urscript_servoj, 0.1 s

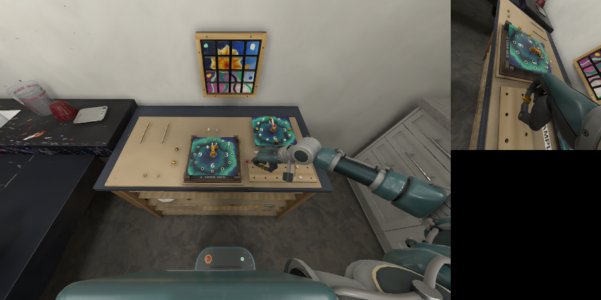R joints 46 67 -70 114 76 -41 -20, 451 -165 871, 4 -2 -100, 50 87 1, 5, tips 18 33 106, 18 60 108, 7 45 63, -10 42 56, -22 41 51. Torso joints 743. Base. Head 0 54. Camera 126 -5 1454, 59 0 -81, 0 -100 0
servoj([0.8094, 1.1623, -1.2251, 1.9811, 1.3226, -0.7198, -0.3426])
rq_move(242)
set_thumb([0.018, 0.033, 0.106])
set_index([0.018, 0.060, 0.108])
set_middle([0.007, 0.045, 0.063])
set_ring([-0.010, 0.042, 0.056])
set_little([-0.022, 0.041, 0.051])
set_torso([0.743])
set_base([0.000, 0.000, 0.0000])
set_head([-0.0014, 0.9410])

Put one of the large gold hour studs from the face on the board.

servoj([0.7892, 1.1749, -1.2218, 2.0587, 1.0833, -0.7066, -0.1979])
rq_move(255)
set_thumb([0.018, 0.037, 0.104])
set_index([0.019, 0.053, 0.104])
set_middle([0.007, 0.045, 0.064])
set_ring([-0.011, 0.042, 0.056])
set_little([-0.021, 0.041, 0.051])
